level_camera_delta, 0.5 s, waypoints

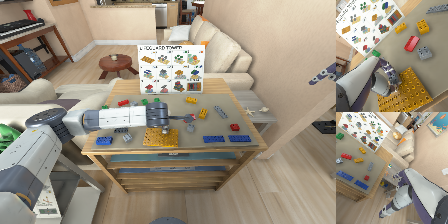R 421 193 260, 0 100 0, 0 0 100, 72, tips 15 -12 123, 15 105 124, 6 44 74, -10 40 66, -21 39 60. L -11 476 370, -1 100 0, -8 0 -100, 28, tips 15 -24 124, 24 -67 125, 6 -67 125, -10 -42 57, -21 -41 52. Base. Head 0 45. Camera 521, 0 71 71, 100 0 0

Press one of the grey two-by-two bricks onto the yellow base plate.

R500500501500500500501t500500500i500500500m500500501r500500500l500500500 L500516500500500500483t503467488i498516495m500515495r499498499l500499500 B500500500
